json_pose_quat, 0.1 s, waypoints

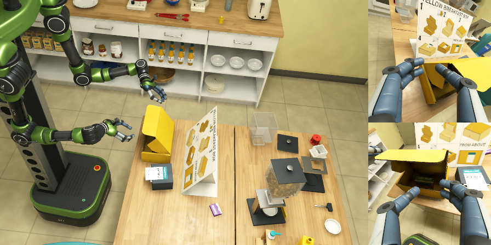R 507 -62 1016, 76 37 -53, 40 -91 -6, 39, tips 0 -29 145, 12 28 146, -12 28 146. L 614 211 1014, 79 -41 -45, -31 -91 29, 22, tips 0 20 145, 12 -19 146, -12 -19 146. Base. Camera 904 -1119 2395, -7 65 -76, 98 18 6
{"right": {"position": [0.507, -0.062, 1.016], "rotation": [0.126, -0.860, -0.164, -0.466], "gripper": 0.039, "thumb": [0.000, -0.029, 0.145], "index": [0.012, 0.028, 0.146], "middle": [-0.012, 0.028, 0.146]}, "left": {"position": [0.614, 0.211, 1.014], "rotation": [0.205, 0.850, -0.064, 0.481], "gripper": 0.022, "thumb": [0.000, 0.020, 0.145], "index": [0.012, -0.019, 0.146], "middle": [-0.012, -0.019, 0.146]}, "base": [0.000, 0.000, 0.000]}

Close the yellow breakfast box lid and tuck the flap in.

{"right": {"position": [0.540, -0.012, 1.071], "rotation": [0.097, -0.926, -0.167, -0.323], "gripper": 0.040, "middle": [-0.012, 0.029, 0.146]}, "left": {"position": [0.681, 0.157, 1.026], "rotation": [0.193, 0.943, -0.092, 0.255], "thumb": [0.000, 0.019, 0.145], "index": [0.012, -0.019, 0.147]}}
